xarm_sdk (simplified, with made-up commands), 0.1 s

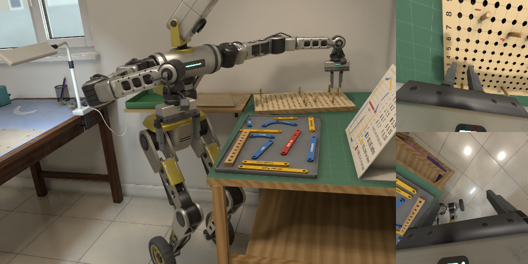R 490 -310 163, 0 0 -100, 0 -100 0, 110. L 241 742 86, -1 0 -100, -74 -67 0, 26. Base. Camera 1394 -813 564, -80 50 -34, 56 83 -9
right.set_servo_cartesian([489.5, -310.2, 162.9, 180.0, 0.0, 0.0])
right.set_gripper_position(850)
left.set_servo_cartesian([241.1, 742.2, 85.9, 179.8, 0.3, -47.8])
left.set_gripper_position(198)
base.move(0.0, 0.0, 0.0)

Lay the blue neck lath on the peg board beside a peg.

right.set_servo_cartesian([489.5, -310.6, 162.8, 180.0, 0.0, 0.0])
left.set_servo_cartesian([252.6, 695.4, 88.6, 179.8, 0.3, -41.5])
base.move(-0.1, 0.0, 0.0)
